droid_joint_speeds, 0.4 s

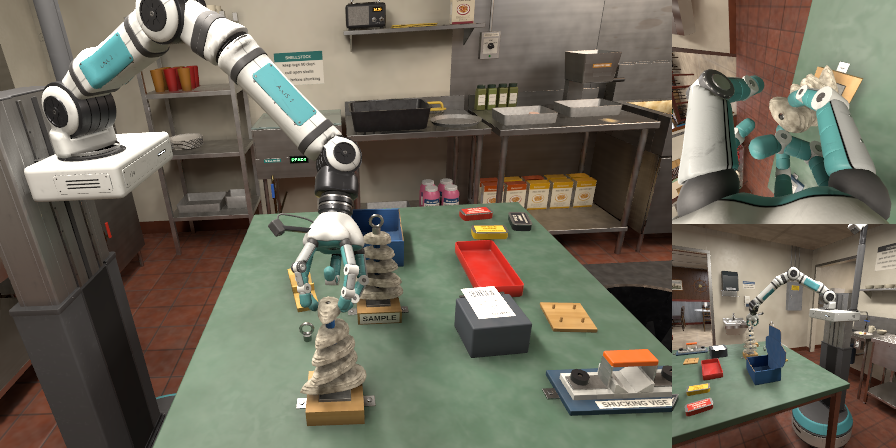R joints 23 55 80 -55 50 -29, 614 -400 216, -10 -64 -77, 67 53 -52, 47, tips 0 -49 146, 23 -10 147, -12 -17 93, -15 18 147, -47 -15 147. Torso joints 888. Base. Camera 654 -1022 633, -3 91 -41, 100 1 -5

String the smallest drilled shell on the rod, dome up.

[0.00, 0.04, -0.02, -0.02, -0.01, 0.03, 0.80, 0.000, 0.000, 0.000, 0.000, 0.000, 0.000, 0.000, 0.000, 0.000, 0.000, 0.000, 0.000, 0.000, 0.000, 0.000, 0.000, 0.000, 0.000, 0.000]
